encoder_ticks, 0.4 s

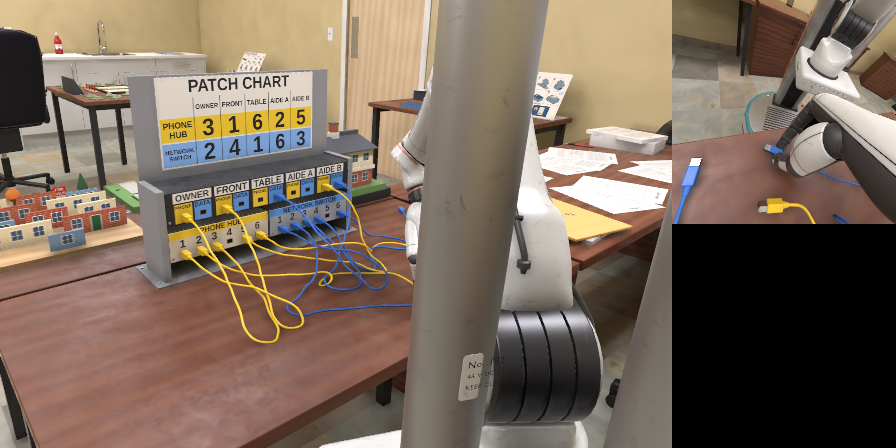R joints 13 33 92 -44 110 152, 487 -170 21, -3 -20 -98, -97 25 -2, 2, tips 21 46 178, 23 76 178, 9 62 96, -13 57 85, -30 57 77. Torso joints 369. Base. Camera -305 305 508, 90 -26 -36, -27 -96 2
2198,2426,3100,1547,3304,3777,2,21,46,178,23,76,178,9,62,96,-13,57,85,-30,57,77,369,0,0,2048

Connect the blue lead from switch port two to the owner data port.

2199,2420,3090,1522,3349,3750,0,26,87,161,30,41,161,9,63,90,-14,59,81,-30,58,73,369,0,0,2048
